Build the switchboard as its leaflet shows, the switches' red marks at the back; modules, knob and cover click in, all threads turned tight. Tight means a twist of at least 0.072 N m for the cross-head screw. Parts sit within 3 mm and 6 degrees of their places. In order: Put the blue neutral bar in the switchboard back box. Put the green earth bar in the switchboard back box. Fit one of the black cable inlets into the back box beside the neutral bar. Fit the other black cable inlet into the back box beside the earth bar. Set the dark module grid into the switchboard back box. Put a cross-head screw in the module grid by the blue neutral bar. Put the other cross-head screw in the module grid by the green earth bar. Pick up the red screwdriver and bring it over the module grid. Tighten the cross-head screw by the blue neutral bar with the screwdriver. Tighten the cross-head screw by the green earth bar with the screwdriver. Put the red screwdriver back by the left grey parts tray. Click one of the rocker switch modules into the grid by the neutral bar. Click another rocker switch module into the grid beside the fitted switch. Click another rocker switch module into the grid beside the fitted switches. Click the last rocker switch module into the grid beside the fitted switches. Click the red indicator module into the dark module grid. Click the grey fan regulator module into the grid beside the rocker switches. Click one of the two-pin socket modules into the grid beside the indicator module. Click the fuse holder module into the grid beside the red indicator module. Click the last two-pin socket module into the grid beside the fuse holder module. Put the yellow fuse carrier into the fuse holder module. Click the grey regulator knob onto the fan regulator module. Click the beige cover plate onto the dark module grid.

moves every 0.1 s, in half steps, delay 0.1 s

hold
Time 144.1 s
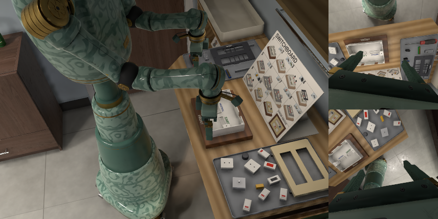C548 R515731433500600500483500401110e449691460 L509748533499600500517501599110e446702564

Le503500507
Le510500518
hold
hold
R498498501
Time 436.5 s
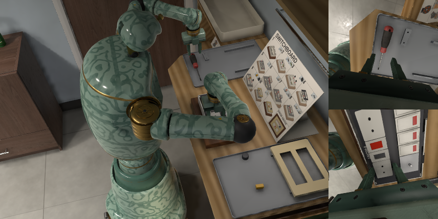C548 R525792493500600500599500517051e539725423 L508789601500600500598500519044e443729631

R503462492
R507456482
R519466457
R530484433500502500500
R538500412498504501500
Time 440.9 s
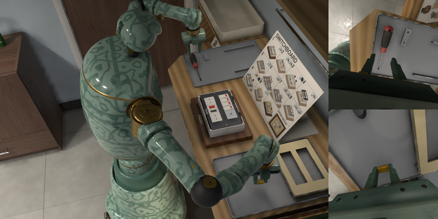C548 R558798419500600500600500505029e506727371 L508789601500600500598500519044e443729631

R470460572498498501500e524482516
R463468590501496502500
R458472599501494502500
R458472599
R458472599500496500500
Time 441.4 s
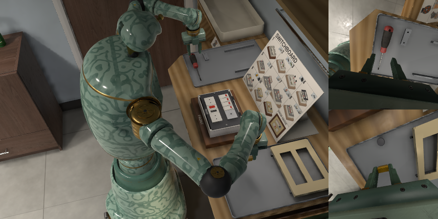C548 R549789442500600499600500508029e516724379 L508789601500600500598500519044e443729631

R456472600
R456474600501496502500
R458478599501494502500
R458484599
R456490600502496499500
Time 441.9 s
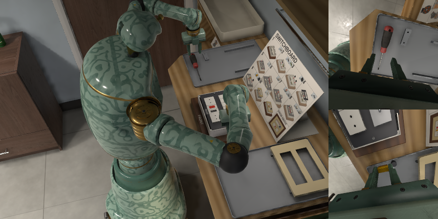C548 R538783468500600499599500512029e530720398 L508789601500600500598500519044e443729631

R457496601502496499500
R457500601503496501500
R458500601503496501500
R460502594502496499500
R467510575502496499500
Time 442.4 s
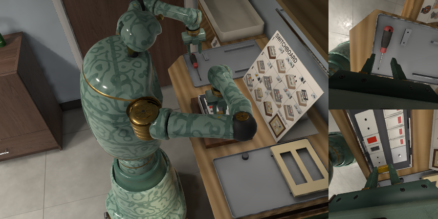C548 R527782495500600499599500516029e539718425 L508789601500600500598500519044e443729631

R475518554
R488520527
R497516508
R500508500
R500502500
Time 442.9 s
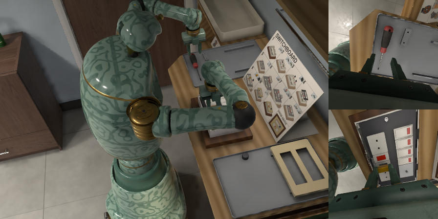C548 R524787502500600500599500517029e540721433 L508789601500600500598500519044e443729631

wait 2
R499500498
R499504498
R499508498501498502500
R499508498
R499504498
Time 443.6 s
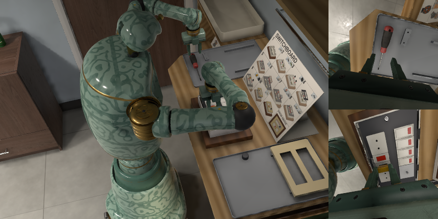C548 R524788502499600500598501518029e540722432 L508789601500600500598500519044e443729631

R499506498
R500510500
R500512500
R500516500
R500500500
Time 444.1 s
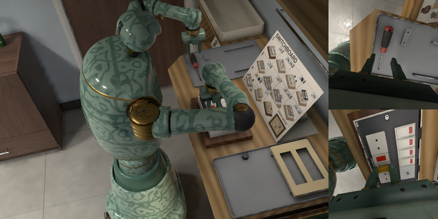C548 R524789502499600500598501518029e540723433 L508789601500600500598500519044e443729631

hold
hold
hold
hold
hold
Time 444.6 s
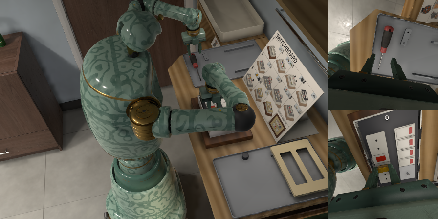C548 R524789502499600500598501518029e540722432 L508789601500600500598500519044e443729631

hold
hold
R499500503
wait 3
R498502501
R500504500
R500508500
R500510500
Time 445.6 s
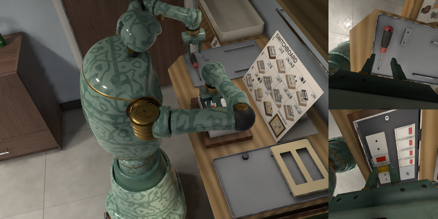C548 R524789503500600500598500518029e540723433 L508789601500600500598500519044e443729631

R498510501
R498506501499500498500
R498504501
R500502500500500500500
hold
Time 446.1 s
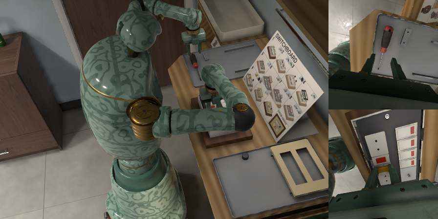C548 R524791502500600500598500518029e540724433 L508789601500600500598500519044e443729631

hold
R500500500
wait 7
R500500500500500500510
R500500500500500500509
hold
hold
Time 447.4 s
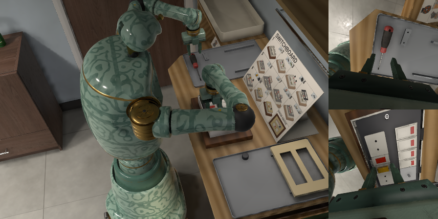C548 R524791503500600500598500518038e540724433 L508789601500600500598500519044e443729631

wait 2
R497490499
R499478498
R503464492500502500500
R510456483500504500500
R523466457500506500500
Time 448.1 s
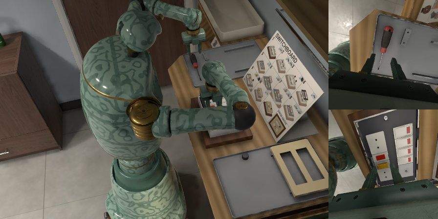C548 R525784501500600500599500516038e539718431 L508789601500600500598500519044e443729631

R537484434500510500500
R546500415500512500500
R552508408500514500500
R553516405500514500500
R551522406498514501500
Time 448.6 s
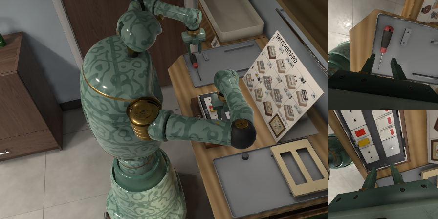C548 R537784479500600501600500505038e534719407 L508789601500600499598500519044e443729631

R550532409497514499500
R548542414499514498500
R544550420500512500500
R539550429500510500500
R530540448499508498500
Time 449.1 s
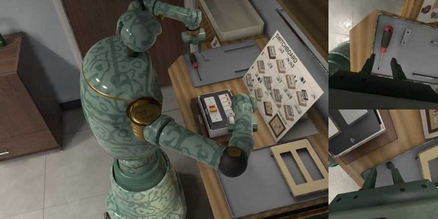C548 R549795457499600501600501494038e525726390 L508789601500600500598500519044e443729631

R519526468
R509512485
hold
hold
R498498501500502500500
hold
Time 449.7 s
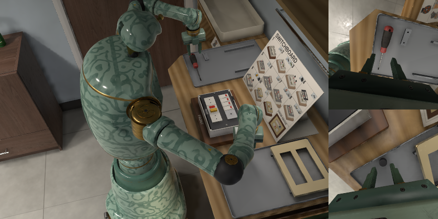C548 R552799452500600500600500492038e523728388 L508789601500600500598500519044e443729631

hold
R500514500
R500532500
R498546501498498501500
R500548500
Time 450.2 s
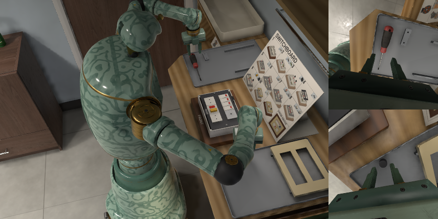C548 R552804453500600500600500491038e524731389 L508789601500600500598500519044e443729631

R499538498
R499522498
R498510501
hold
hold
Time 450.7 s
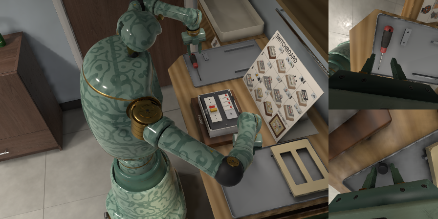C548 R552811453500600499600500492038e524734390 L508789601500600500598500519044e443729631

hold
R499498498500500500462
hold
hold
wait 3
R500488500
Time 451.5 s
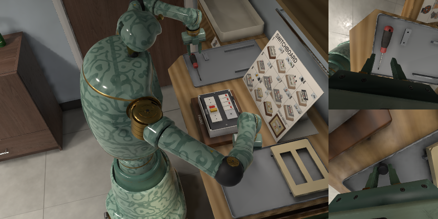C548 R552811452500600499600500492027e524734390 L508789601500600500598500519044e443729631

R498476501
R499456503
R498440505502502499500
R495432518502504499500
R490430533500506500500
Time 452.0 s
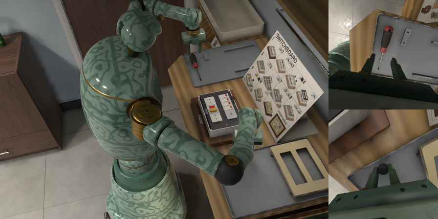C548 R551801453500600500600500491027e524728389 L508789601500600500598500519044e443729631

R487430556498510501500
R483436573498512501500
R478450586500514500500
R477466593500516500500
R475482600501518502500
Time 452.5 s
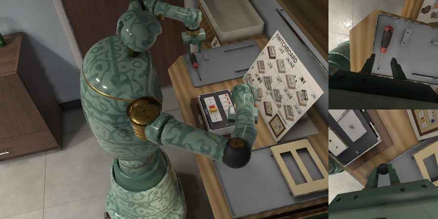C548 R547785471501600500598499480027e533719404 L508789601500600500598500519044e443729631

R476494602503518501500
R478504590502516499500
R481508573502512499500
R487510547502508499500
R494508522
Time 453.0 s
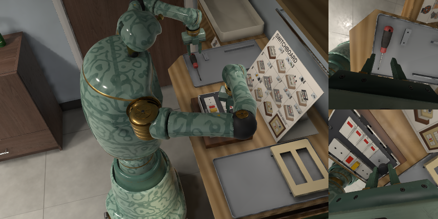C548 R542784495500600499594500467027e539717424 L508789601500600500598500519044e443729631

R499506507
R500502500
hold
hold
R499502498
R501506497501500502500
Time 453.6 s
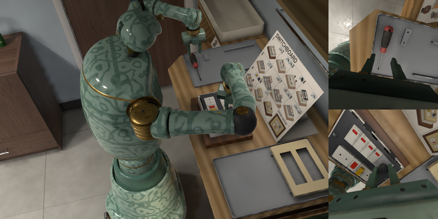C548 R542786496500600500594500466027e539718425 L508789601500600500598500519044e443729631

R501506497
R499506498
R497506499
R497508499
R500508500
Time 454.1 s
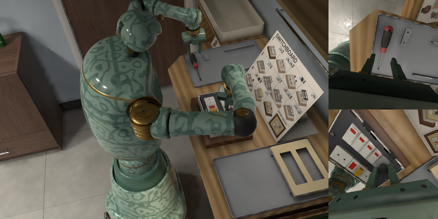C548 R542788496499600500594501466027e539720425 L508789601500600500598500519044e443729631

R500508500
hold
hold
hold
R500504500
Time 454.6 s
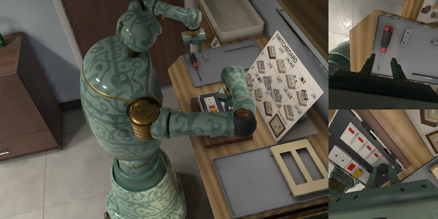C548 R542789496500600500594501466027e539721425 L508789601500600500598500519044e443729631

R500510500
R497514499
R497514499
hold
hold
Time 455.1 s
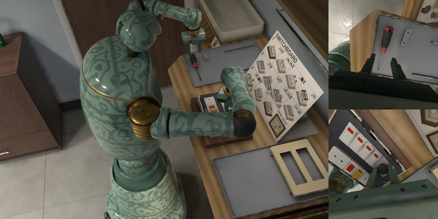C548 R542790496500600500594500466027e539721425 L508789601500600500598500519044e443729631

R499504498
R499496498
hold
hold
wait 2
R499498498
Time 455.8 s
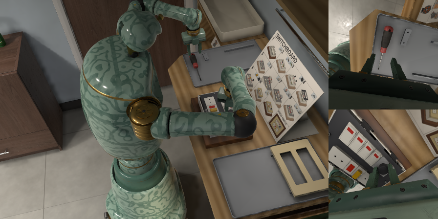C548 R542790496500600500594500466027e539721425 L508789601500600500598500519044e443729631

hold
hold
hold
R499498498500500500510
R499498498500500500507
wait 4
R498486501
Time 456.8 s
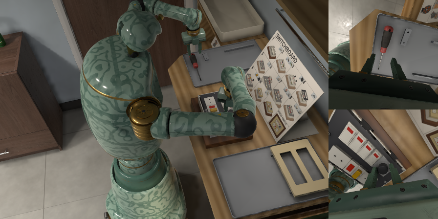C548 R542790496500600500594500466034e539721425 L508789601500600500598500519044e443729631

R499472498
R506460493500498500500
R515454485500496500500
R535466465499492498500
R555484446499486498500
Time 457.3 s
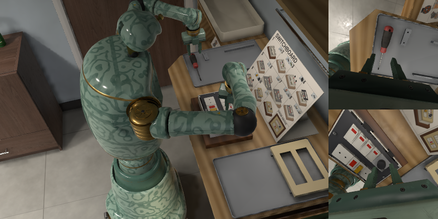C548 R544781494500600500595500468034e538716421 L508789601500600500598500519044e443729631

R569502433500482500500
R579512425500480500500
R580516422500480500500
R580520422500480500500
R578524423499480498500
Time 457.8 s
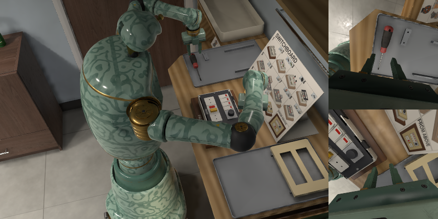C548 R564783475500600501599501485034e535722408 L508789601500600500598500519044e443729631

R579528425499480498500
R579530425499480498500
R579530425499480498500
R579528425499480498500
R579530425499480498500
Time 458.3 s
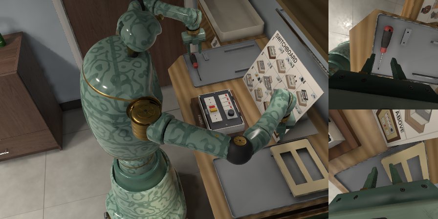C548 R585791454499600501600501504034e533729405 L508789601500600500598500519044e443729631

R576528428498482496500
R569526438498482496500
R550520454499488498500
R531512471499492498500
R517506488
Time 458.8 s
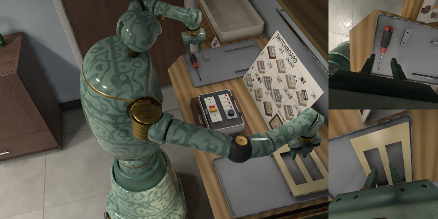C548 R601798438499600501598501518034e535734412 L508789601500600500598500519044e443729631

hold
hold
hold
hold
hold
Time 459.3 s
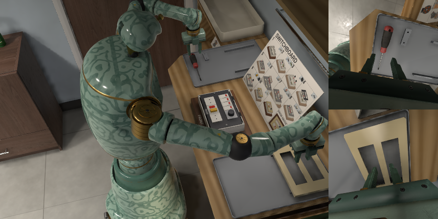C548 R603799437500600500598500519034e535734413 L508789601500600500598500519044e443729631

hold
R500498500
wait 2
R498508501
R497518499
R497528499
R497532499
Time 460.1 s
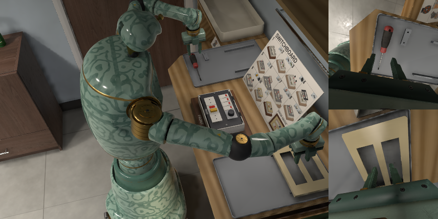C548 R603802437500600500598500519034e535736413 L508789601500600500598500519044e443729631

R497526499
R498514501
R498506501
hold
hold
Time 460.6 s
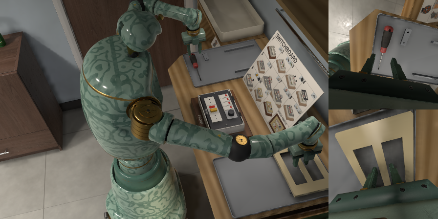C548 R602806437500600500598500519034e535738414 L508789601500600500598500519044e443729631

hold
R500498500500498500466
hold
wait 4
R497488499
R497474499
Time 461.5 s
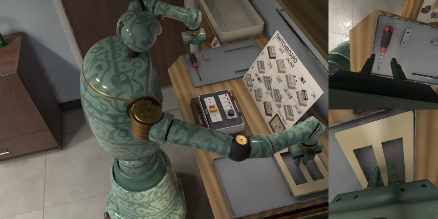C548 R602805437500600500598500520020e535738414 L508789601500600500598500519044e443729631

R490456498
R478444494
R453442487e479464431
R428448485
R413454494
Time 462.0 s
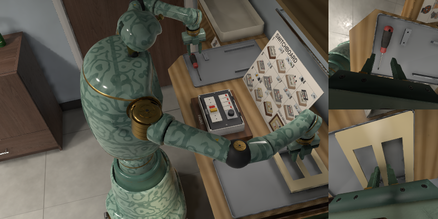C548 R593792435501600500598499520020e530730399 L508789601500600500598500519044e443729631

R407456512
R414458539
R425460563501502502500
R430468580
R433478588
